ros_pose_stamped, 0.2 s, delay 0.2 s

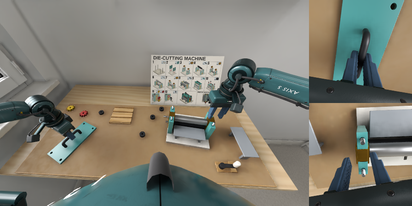R 431 -247 156, -1 1 -100, -5 100 1, 34. L 370 406 48, 0 1 -100, 42 91 1, 11. Base. Camera 110 3 542, 71 2 -71, 3 -100 0
right_pose: {position: {x: 0.4308, y: -0.2467, z: 0.1556}, orientation: {x: 0.025, y: -1.000, z: -0.004, w: 0.004}}
right_gripper: {position: 0.0345}
left_pose: {position: {x: 0.3696, y: 0.4064, z: 0.0477}, orientation: {x: -0.213, y: -0.977, z: -0.005, w: 0.001}}
left_gripper: {position: 0.0113}
base: {forward: 0.0000, left: 0.0000, turn_left: 0.000}

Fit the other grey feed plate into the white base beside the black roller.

right_pose: {position: {x: 0.4197, y: -0.2696, z: 0.1809}, orientation: {x: 0.321, y: -0.947, z: -0.004, w: 0.002}}
left_pose: {position: {x: 0.3696, y: 0.4064, z: 0.0478}, orientation: {x: -0.214, y: -0.977, z: -0.005, w: 0.000}}
left_gripper: {position: 0.0000}
